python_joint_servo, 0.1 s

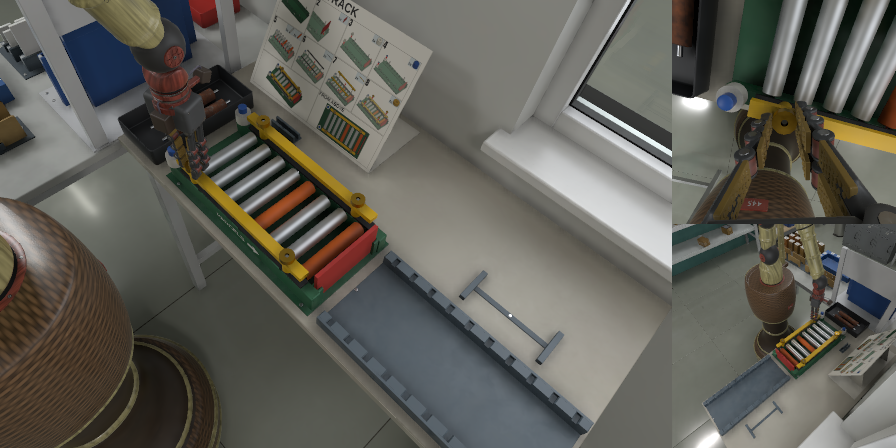R joints 6 3 41 110 1 26 165, 448 -43 914, 0 0 -100, 14 -99 0, 27. Torso joints 263. Camera 58 -618 1694, 48 27 -84, 57 -82 6
arm.servo_j([0.109, 0.061, 0.718, 1.912, 0.012, 0.452, 2.886])
arm.gripper.move(0.027)
torso.move(0.263)

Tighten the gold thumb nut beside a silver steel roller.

arm.servo_j([0.111, 0.061, 0.717, 1.912, 0.012, 0.456, 2.889])
arm.gripper.move(0.021)
